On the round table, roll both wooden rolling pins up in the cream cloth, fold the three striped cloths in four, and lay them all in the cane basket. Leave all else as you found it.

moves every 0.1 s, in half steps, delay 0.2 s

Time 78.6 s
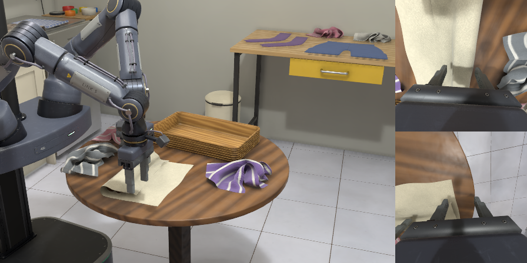C523 R458664542500600500460500409063e390567553 L451671597501600500408501539068e438561655

L498490501
hold
hold
hold
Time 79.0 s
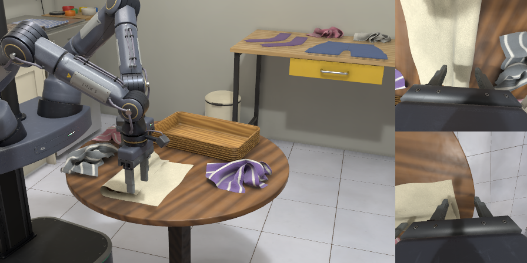C523 R458664542500600500460500409063e390567553 L451667597500600500408500539068e437560657

R500500500 L507498502500492500500
R501500502 L515496506500486500497
R502500503 L522496509500480500500
R502500506 L526496508500474500500
R504502505 L528494507500470500500
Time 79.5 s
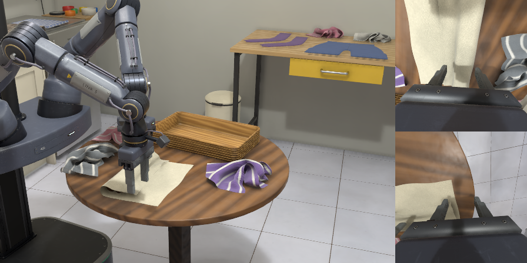C523 R458664542500600500460500409063e390567553 L452667597500600500406500535068e437560657

R505502506 L532494509500468500496
R505502506 L534494509500466500500
R505502506 L537494510500464500500
R505502506 L537494510500464500500
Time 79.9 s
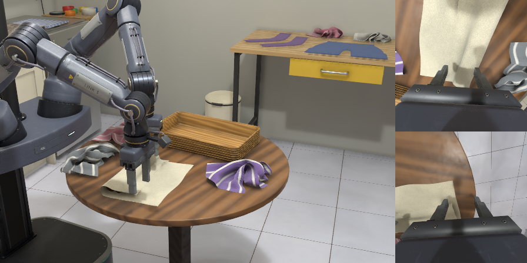C523 R459665543500600500460500409063e391568553 L458666599500600500401500515063e438560657

R506502508 L537494510499462498500
R508502507 L536494508499462498500
R506502505499500498497 L535496506500462500497
R506504505 L532496506500464500500
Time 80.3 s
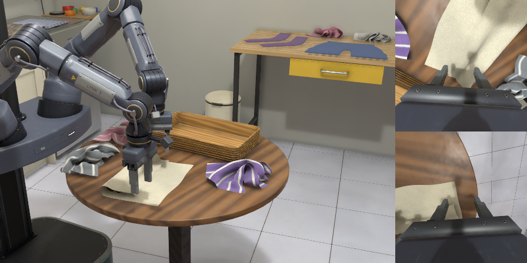C523 R460666544500600500460500409063e392569554 L466666600500600500401500489063e439561658

R506504508 L531498504500466500500
R507504510 L527498502500466500500
R509504508 L525502504500466500500
R510506510500498500500 L527504502499462498500
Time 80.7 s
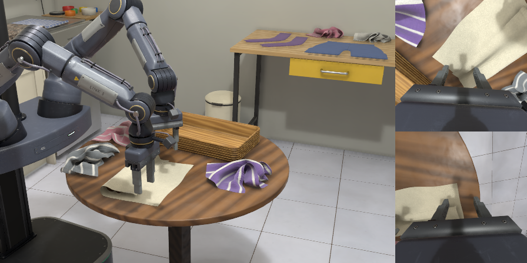C523 R462667545500600500460500409060e394570555 L473665601500600500407500463060e440562657

R512508513 L528508501499460498500
R514510515500496500500 L529510498500460500500
R515510514500496500500 L529510498500460500500
R515510514500496500500 L527512500500458500500
